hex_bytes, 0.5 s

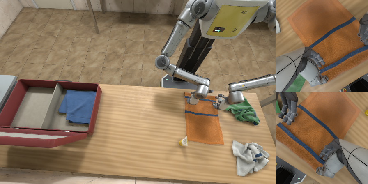R 465 1057 501, 5 69 73, -5 73 -69, 34, tips 14 25 135, 25 76 135, 6 76 136, -11 77 132. L 657 1057 460, 5 69 72, 5 -73 69, 38, tips 14 -24 134, 25 -78 135, 7 -78 135, -11 -78 131. Base. Camera 1117, 1 89 45, 100 -1 0

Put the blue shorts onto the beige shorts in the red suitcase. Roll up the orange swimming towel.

7FE73770C41F8097FC95F80080080080080F80080081180080080C8007F98F5736BD77F780197A800800800800800800800800800800800800800800800
